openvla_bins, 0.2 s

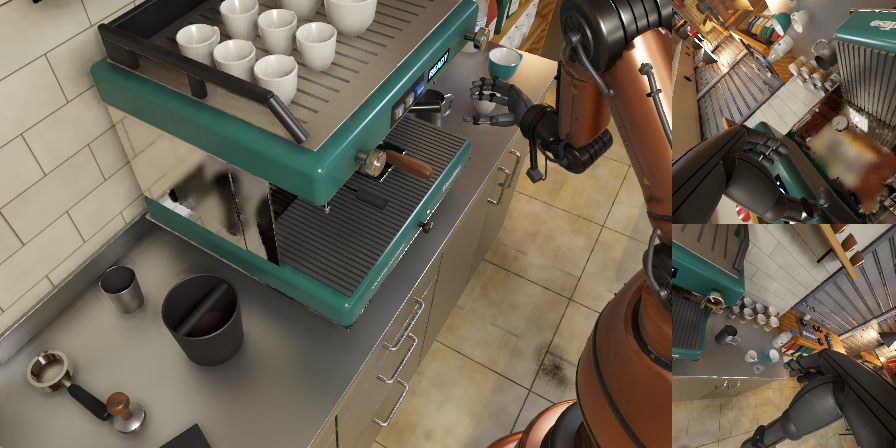R 493 -362 893, 2 64 77, -21 -75 63, 81, tips 13 -10 103, 18 89 104, 3 90 105, -11 90 102. L 252 -217 1024, -93 -13 35, -33 73 -61, 60, tips 13 -2 104, 17 -75 106, 3 -75 105, -11 -76 102. Camera 1020, -2 -64 -77

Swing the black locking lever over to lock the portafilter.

128 128 128 128 128 128 255 128 128 128 128 128 128 128 128 128 128 128 128 147 130 123 128 128 128 192 128 128 128 128 128 128 128 128 128 128 128 128
